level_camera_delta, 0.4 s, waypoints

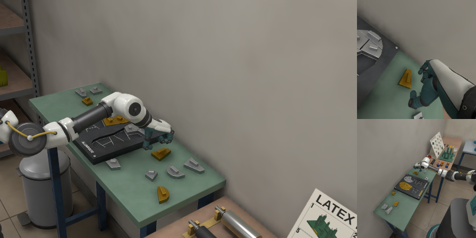R -17 775 1135, 10 99 -3, 84 -7 54, 33, tips 16 14 109, 15 80 110, 6 43 74, -10 40 66, -21 39 59. Base. Camera 829, 3 50 86, 100 -7 0

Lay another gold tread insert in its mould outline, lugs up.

R500500501500500500501t500500500i500500500m500500499r500500500l500500500 B500501501
